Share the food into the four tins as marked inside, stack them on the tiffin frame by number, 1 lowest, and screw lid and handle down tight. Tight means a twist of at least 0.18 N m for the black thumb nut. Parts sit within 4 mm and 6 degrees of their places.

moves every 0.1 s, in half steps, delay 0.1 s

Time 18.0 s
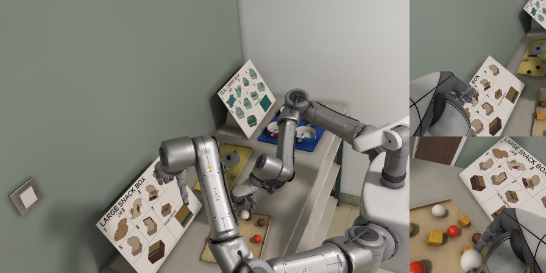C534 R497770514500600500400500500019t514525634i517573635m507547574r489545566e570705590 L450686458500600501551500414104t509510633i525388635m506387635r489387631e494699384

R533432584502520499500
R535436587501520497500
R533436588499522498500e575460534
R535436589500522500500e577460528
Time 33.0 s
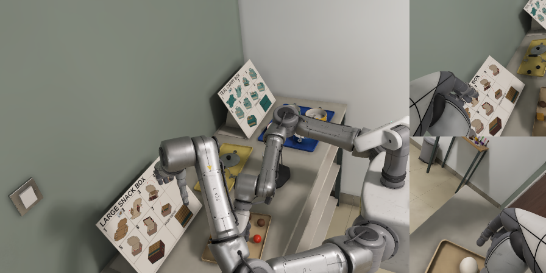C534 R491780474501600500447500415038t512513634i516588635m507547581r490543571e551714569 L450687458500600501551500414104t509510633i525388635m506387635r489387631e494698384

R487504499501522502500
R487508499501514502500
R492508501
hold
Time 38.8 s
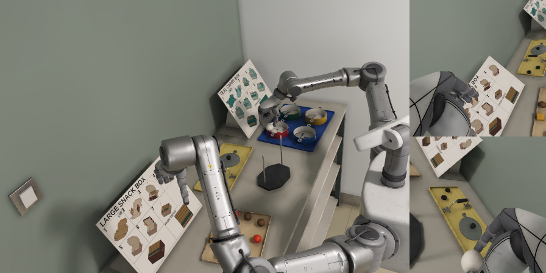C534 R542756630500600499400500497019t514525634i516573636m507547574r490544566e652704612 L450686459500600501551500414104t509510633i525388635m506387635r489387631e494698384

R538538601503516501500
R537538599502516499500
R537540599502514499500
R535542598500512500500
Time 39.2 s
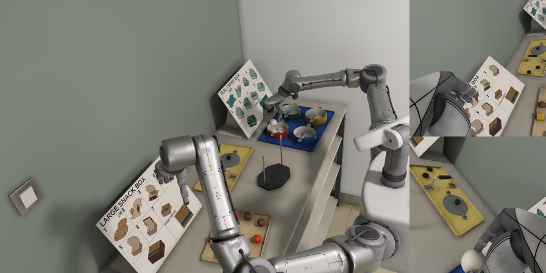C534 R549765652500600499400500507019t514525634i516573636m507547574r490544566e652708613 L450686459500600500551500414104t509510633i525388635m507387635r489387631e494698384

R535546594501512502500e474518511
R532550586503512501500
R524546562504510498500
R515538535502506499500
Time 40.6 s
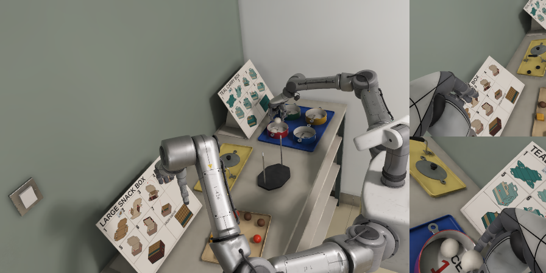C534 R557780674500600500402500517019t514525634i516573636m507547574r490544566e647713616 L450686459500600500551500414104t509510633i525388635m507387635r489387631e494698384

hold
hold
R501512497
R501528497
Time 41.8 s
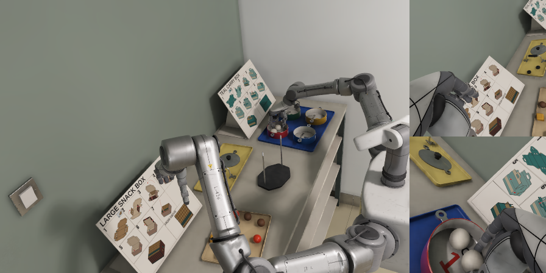C534 R557791674500600500402500517019t514525634i516573636m507547574r490544566e646717617 L450686459500600500551500414104t509510633i525388635m507387635r489387631e494698384

Rt500502499i500498499
R502496499t500499500i500499500
R502494499i500501500
R501492497t500499500i500501500
R501482497t500499500i500501500
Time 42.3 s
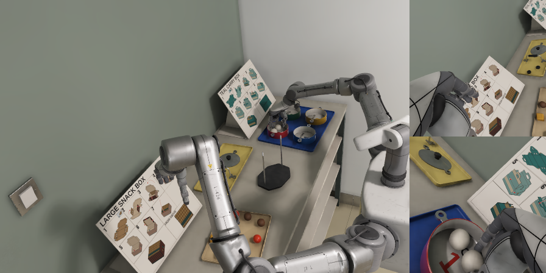C534 R557791674500600500402500517021t514523634i516574636m507547574r490544566e646717617 L450686459500600500551500414104t509510633i525388635m506387635r489387631e494698384

R501470497t500499500i500502500
R499452498t499496500i500507500m500500502r500500502e497484497
R498436494t499493500i500509500m500499503r500499503e496474495
R486426482t499491500i500510500m500499504r500499504e498474494
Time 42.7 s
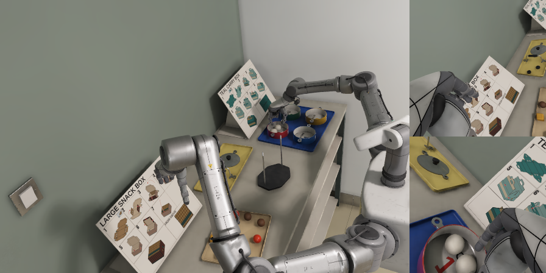C534 R557784674500600500402500517026t514521634i516578636m507547575r490544567e647715616 L450686459500600500551500414104t509510633i525388635m506387635r489387631e494698384

R471428467t499492500i500508500m500500504
R449444446500502500500t499496500r500500502
R431464429500504500500t500499500m500501502
R423482420t500501500
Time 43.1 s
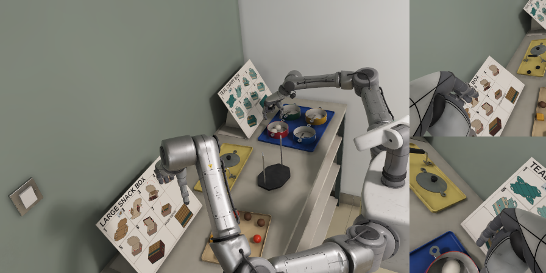C534 R547771664500600500402500519039t512512634i516588636m507547579r490543571e646709615 L450686459500600500551500414104t509510633i525388635m507387635r489387631e494698384

R424492417500504500500
R425498414e460490502
R427500414500504500500
R429502413
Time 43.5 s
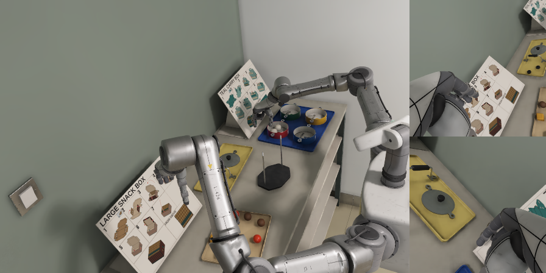C534 R533770649501600500402501521038t512513634i516588636m507547580r490543571e641708615 L450686459500600500551500414104t509510633i525388635m507387635r489387631e494698384

R432502409501504502500
R433502409
R435502408499504503500
R437502407498504501500e438500498
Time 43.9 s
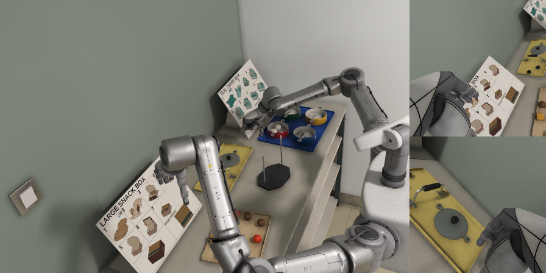C534 R518771631500600501403500523038t512513634i516588636m507547580r490543571e632708615 L450686459500600500551500414104t509510633i525388635m506387635r489387631e494698384

R441502406500504500500e435498495
R443502405500504500500e434500493
R444502402498504501500e429506491
R446502401500504500500e430506488
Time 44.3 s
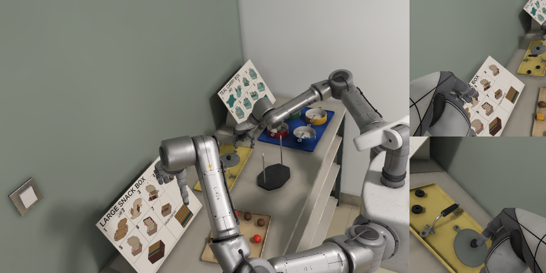C534 R504772608500600500404501527038t512513634i516588636m507547580r490543571e616708614 L450686459500600500551500414104t509510633i525388635m507387635r489387631e494698384

R449502400501504502500e427508485
R451502399501504502500e425506482
R453502398498504501500e423506478
R457502397500504500500e421504472
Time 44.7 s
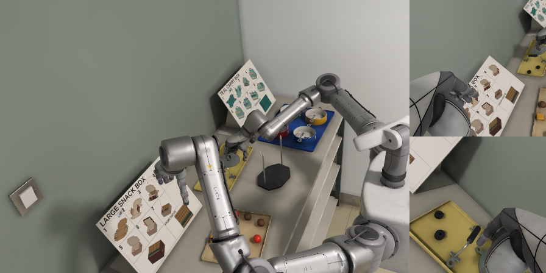C534 R493773587500600500405500530038t512513634i516588636m507547580r490543571e602709610 L450686458500600500551500414104t509510633i525388635m507387635r489387631e494698384

R458502396500504500500e419504467
R460502395500504500500e419502462
R462502394498504501500e419504458
R466502393501504502500e420506453
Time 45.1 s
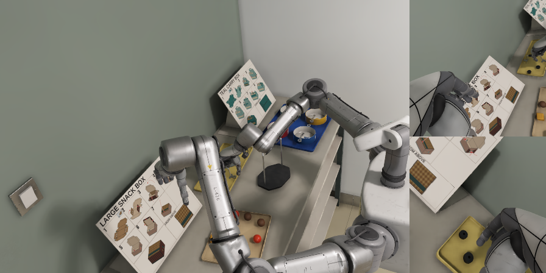C534 R484773565500600500406500533038t512513634i516588636m507547580r490543571e585709603 L450687458500600500551500414104t509510633i525388635m507387635r489387631e494698384

R468504394501504502500e423506450
R472502392500504500500e425504445
R475502393e428504441
R477502393500504500500e430504436
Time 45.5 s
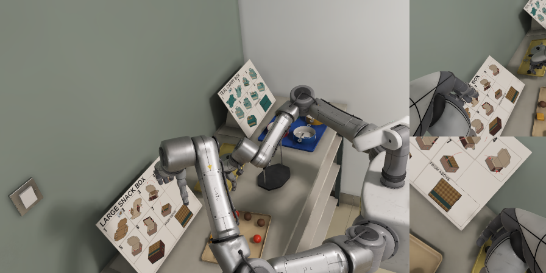C534 R478774542501600500407500536038t512513634i516588636m507547580r490543571e570709591 L450687458500600500551500414104t509510633i525388635m506387635r489387631e494698384

R478500390e433504433
R480502391498504501500e435504428
R482502390e440502425
R487502391501504502500
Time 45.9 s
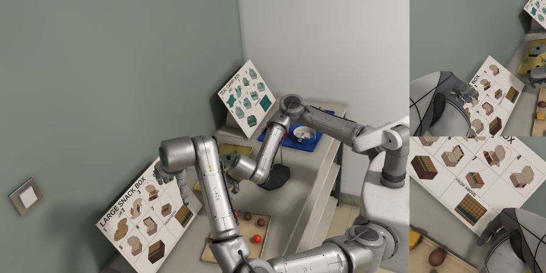C534 R473775519501600500408501538038t512513634i516588636m507547580r490543571e557709576 L450687458500600500551500414104t509510633i525388635m507387635r489387631e494698384

R488502390501504502500
R490502389
R493506390498502501500e457506412
R496512393500504500500
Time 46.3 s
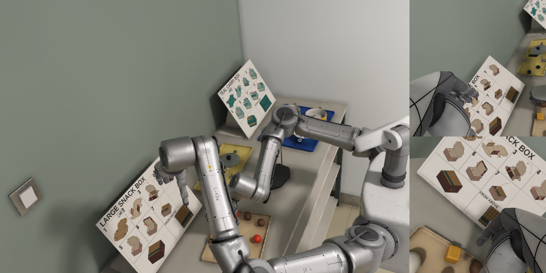C534 R471776496500600500409500540038t512513634i516588636m507547580r490543571e546710558 L450687458500600500551500414104t509510633i525388635m507387635r489387631e494698384

R497516399
R499522425
R499524457
R502516484
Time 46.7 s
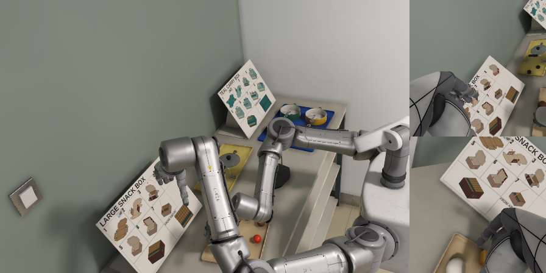C534 R470781480501600501409500542038t512513634i516588636m507547580r490543571e541713544 L450687458500600501551500414104t509510633i525388635m506387635r489387631e494698384

hold
hold
R503498501
hold
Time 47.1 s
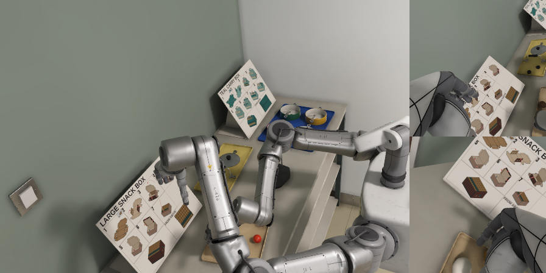C534 R470782479500600500409500542038t512513634i516588636m507547580r490543571e541714544 L450687458500600501551500414104t509510633i525388635m507387635r489387631e494698384

hold
R503498503
R504498505
hold
hold
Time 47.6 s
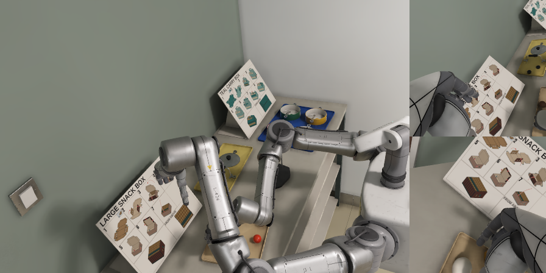C534 R470782480500600500409500542038t512513634i516588636m507547580r490543571e541714544 L450687458500600501551500414104t509510633i525388635m506387635r489387631e494698384

hold
R504520498t500501500i500498500
R504542500t501505500i500494500
R504550500t501508500i500491500e494532496
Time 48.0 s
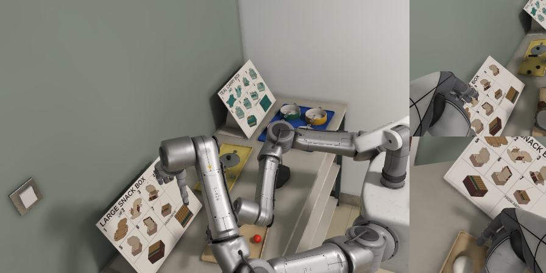C534 R470786479501600500409500542036t513515634i516586636m507547580r490543571e541717544 L450687458500600501551500414104t509510633i525388635m506387635r489387631e494698384

R503542501t502509500i500489500e495524493
R504524498t502509500i500489499
R504508500t502508500i500493499
Rt500498500
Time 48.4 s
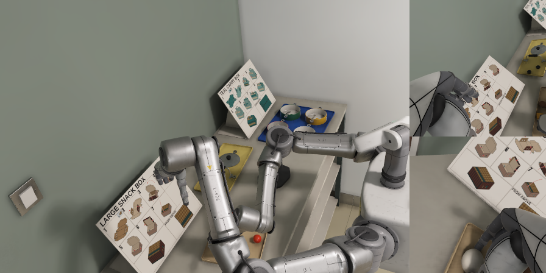C534 R470792479500600500409500542021t514524634i516575636m507547580r490543571e540720543 L450687458500600501551500414104t509510633i525388635m507387635r489387631e494698384

Rt500501499i501494499m500500498r500500499
R503494501t500501499m500500497r500500497
R502474499t500505499i500495499m500500496
R503450503m500500497r500500497
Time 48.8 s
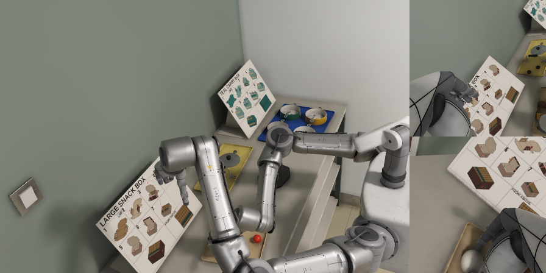C534 R470791479500600500409500542021t514523634i517572635m507547577r490544568e540719544 L450687458500600501551500414104t509510633i525388635m507387635r489387631e494698384

R511426521498496501500m500500497r500501498
R523414540498492501500r500501498e524448551
R533416564500488500500e537442573
R541428578500486500500
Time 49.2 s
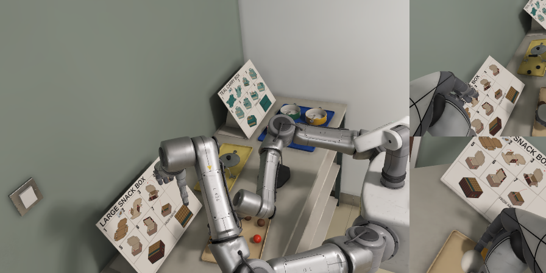C534 R474775487500600500407500537020t514523634i516572635m507547574r490544566e545708554 L450687458500600501551500414104t509510633i525388635m507387635r489387631e494698384

R545440587500484500500
R548446593502482499500
R548452595501482497500e568474595
R549454596499482498500e576476592
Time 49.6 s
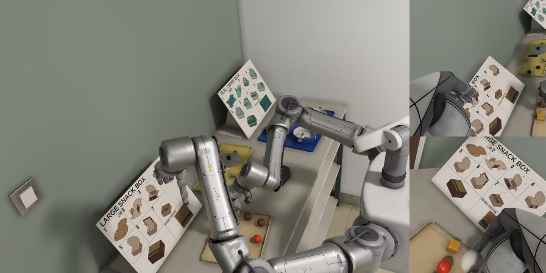C534 R482765503499600500404499527020t514523634i516572635m507547574r490544566e554703569 L450687458500600501551500414104t509510633i525388635m506387635r489387631e494698384

R551456596499482498500e583480589
R551456596499480498500e587486583
R548456595499480498500e590488575
R548456595502480499500e593488567
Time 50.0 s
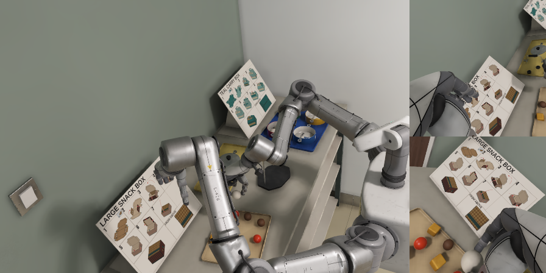C534 R492756523500600499401500513020t514523634i516572635m507547574r490544566e571699588 L450687458500600501551500414104t509510633i525388635m506387635r489387631e494698384

R549454596502480499500e597488561
R550452594499480498500e599490554
R550452594499480498500e597492546
R548456595500480500500e595494536
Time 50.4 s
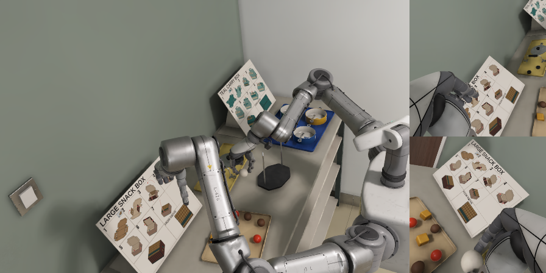C534 R501746543500600500400500499020t514523634i516572635m507547574r490544566e592696602 L450686458500600501551500414104t509510633i525388635m506387635r489387631e494698383

R548458595500480500500
R549462596500480500500
R552470598501478497500
R553482599501478497500
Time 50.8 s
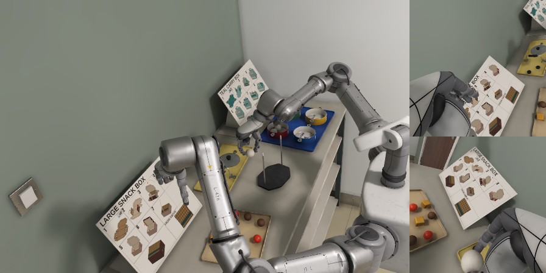C534 R512738565500600500402499482020t514523634i516572635m507547574r490544566e617696610 L450686458500600501551500414104t509510633i525388635m506387635r489387631e494698384

R551498600500478500500
R551512600500478500500e564518512
R550526598502480499500
R548534595502480499500
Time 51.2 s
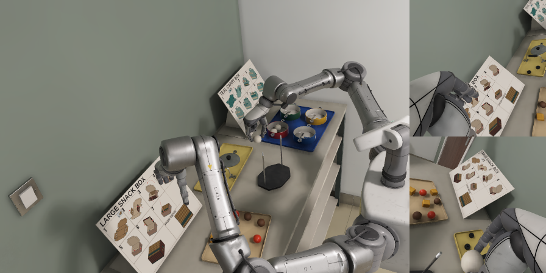C534 R521739584499600499405499468020t514523634i516572635m507547574r490544566e629699613 L450686459500600501551500414104t509510633i525388635m506387635r489387631e494698384

R550540594502478499500
R548540595500478500500
R548540593499480498500
R548542593501480497500e517518504
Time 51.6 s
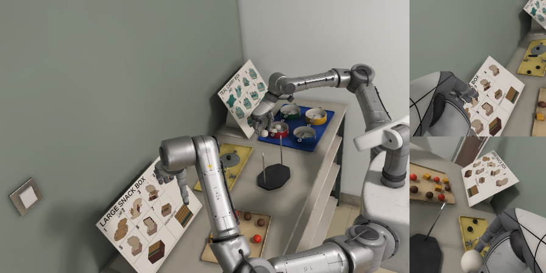C534 R532749606500600499412499453020t514523634i516572635m507547574r490544566e641705614 L450686459500600501551500414104t509510633i525388635m507387635r489387631e494698384

R550542592502480499500e510518504
R550540592502480499500e506520504
R548540593502480499500e493520505
R548538593502482499500
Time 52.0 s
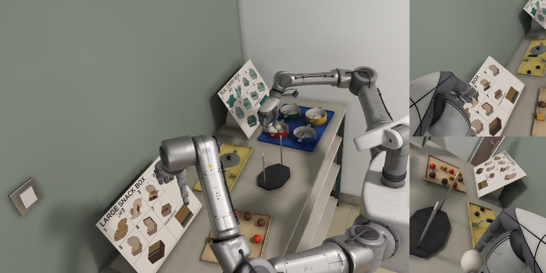C534 R541757624500600499418499442020t514523634i516572635m507547574r490544566e643708615 L450686459500600501551500414104t509510633i525388635m506387635r489387631e494698384

R548540593502482499500
R548540593502482499500
R547542591502482499500
R547544591501484497500
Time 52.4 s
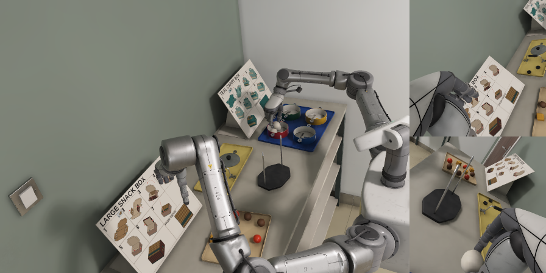C534 R552766646499600499428499431020t514523634i516572635m507547574r490544566e639715617 L450686459500600500551500414104t509510633i525388635m506387635r489387631e494698384

R545548585501484497500e440532508
R539550577502486499500e433532506
R528546556502490499500
R518538532504494498500
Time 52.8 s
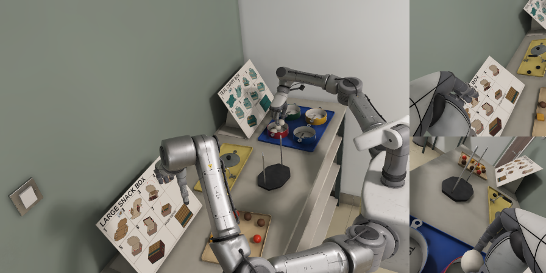C534 R560777662499600499435498424020t514523634i516572635m507547574r490544566e628722618 L450687459500600500551500414104t509510633i525388635m506387635r489387631e494698384

R507520512
R503504501
hold
hold
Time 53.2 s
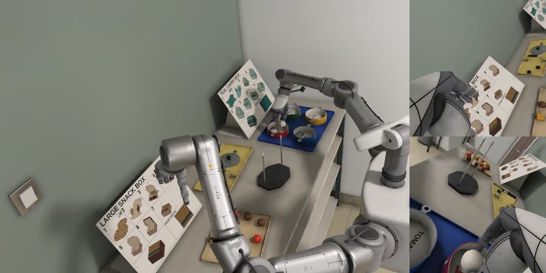C534 R561780664500600500436500423020t514523634i516572635m507547574r490544566e627723618 L450686459500600500551500414104t509510633i525388635m506387635r489387631e494698384

hold
hold
R500496496
R500496494t499504500
Rt499504500
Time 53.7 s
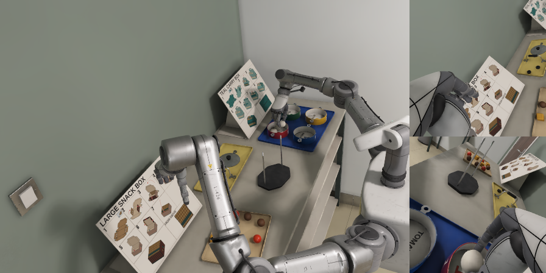C534 R561780664500600500436500423020t514523634i516572635m507547574r490544566e627723618 L450686459500600500551500414104t509510633i525388635m506387635r489387631e494698384

Rt499504499
Rt499505499
Rt499505499
R502504495t499504499
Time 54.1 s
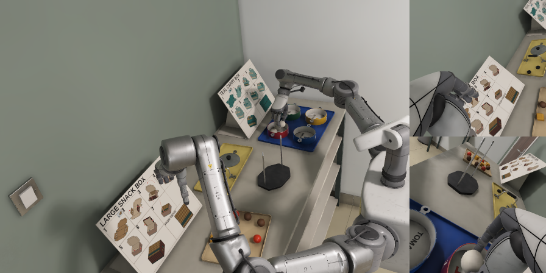C534 R561780664500600500436500423020t514523634i516572635m507547574r490544566e627723618 L450686459500600500551500414104t509510633i525388635m506387635r489387631e494698384

R506516493t499504499
R508530494t499504499
R507542495t499504500
R503542497t499504500
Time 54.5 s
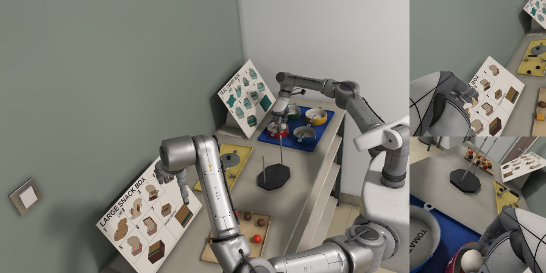C534 R562786663500600500436500423020t514523634i516572635m507547574r490544566e629725618 L450686459500600500551500414104t509510633i525388635m507387635r489387631e494698384

R501534497t499504499
R501520497500500500500t499505499
Rt499504499
Rt499503500
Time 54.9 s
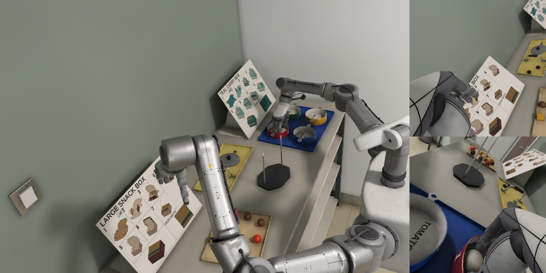C534 R562791663500600500436500423020t514524634i516572635m507547574r490544566e629728619 L450686459500600500551500414104t509510633i525388635m507387635r489387631e494698384

R501498497t499503500
Rt499503499
Rt499502499i500498500
R501496497t500501500i500499500
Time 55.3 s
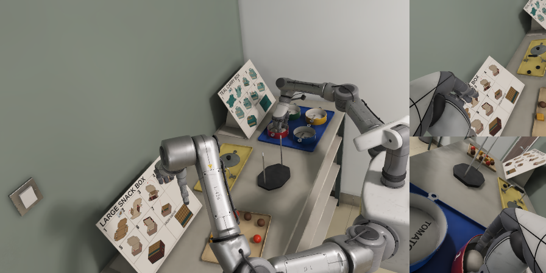C534 R561791663500600500436500423020t514523634i516572635m507547574r490544566e628728619 L450686459500600500551500414104t509510633i525388635m506387635r489387631e494698384

R501494497t500499500i500501500
hold
R501488497t500499500i500501500
R501478497t500499500i500502500
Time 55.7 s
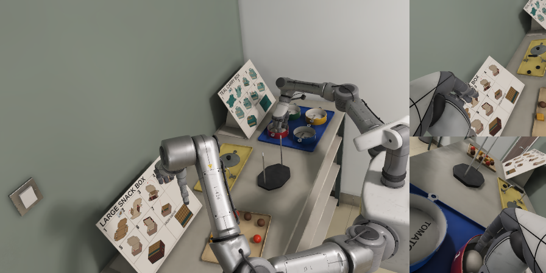C534 R561790663500600500436500423022t514522634i516573635m507547574r490544566e628728619 L450686459500600500551500414104t509510633i525388635m506387635r489387631e494698384

R501462497t499496500i500507500m500500502r500500501
R501446497t499493500i500510500r500499503e490474498
R494434492i500509500m500500502r500499504
R480426478500502500500t500497500m500500504r500499504
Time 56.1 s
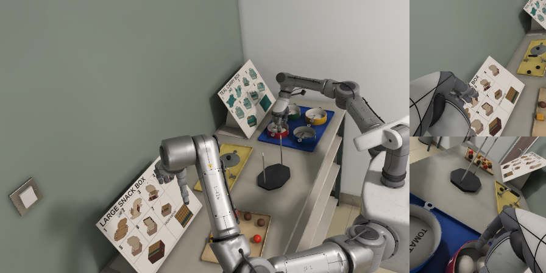C534 R561782663500600500436500423031t513517634i516581635m507547576r490544568e629725618 L450686459500600500551500414104t509510633i525388635m506387635r489387631e494698384

R460434461500506500500
R435450443500508500500t500501500i500501500
R421470431500508500500m500500501
R414486425498508501500e477488497
